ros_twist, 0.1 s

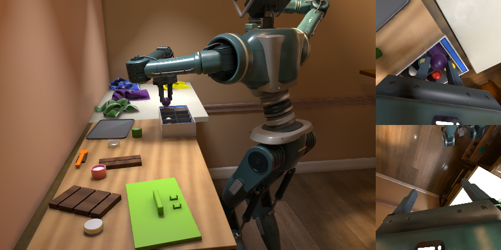R 296 -293 1160, 0 0 -100, 0 100 0, 110. L 434 191 960, 0 0 -100, 5 -100 0, 39. Base. Camera -722 1138 1332, 69 -65 -32, -69 -72 -2

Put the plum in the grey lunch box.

right_twist: {linear: {x: 0.000, y: 0.000, z: 0.000}, angular: {x: 0.00, y: 0.00, z: 0.00}}
right_gripper: {position: 0.110}
left_twist: {linear: {x: 0.000, y: 0.001, z: -0.069}, angular: {x: 0.00, y: 0.00, z: 0.00}}
left_gripper: {position: 0.038}
cmd_vel: {linear: {x: 0.000, y: 0.000}, angular: {z: 0.00}}
